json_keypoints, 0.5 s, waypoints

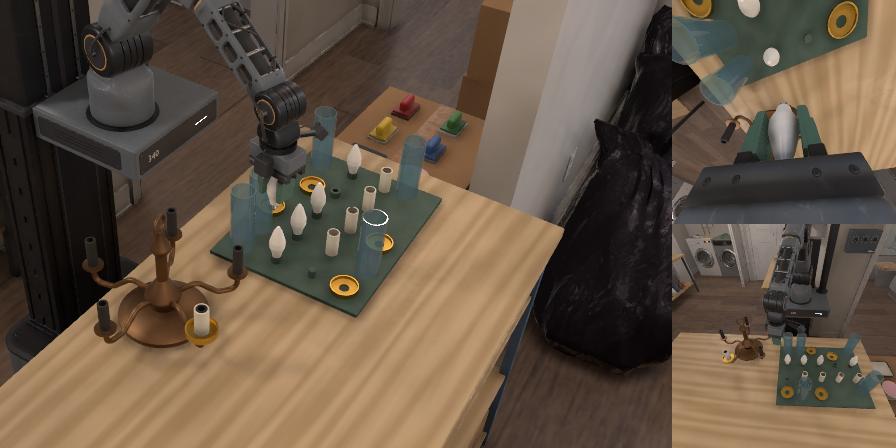R 527 -111 235, 0 0 -100, 99 -16 0, 33. Base. Camera 1191 -1239 1259, -33 69 -64, 87 49 9
{"arm": {"points": [526.9, -112.0, 354.6, 500.7, -107.2, 234.7, 552.6, -115.6, 234.5]}, "base": [0.0, 0.0, 0.000]}

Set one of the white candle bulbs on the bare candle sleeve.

{"arm": {"points": [539.1, -289.9, 360.9, 516.9, -299.8, 240.9, 562.2, -281.0, 241.0]}}
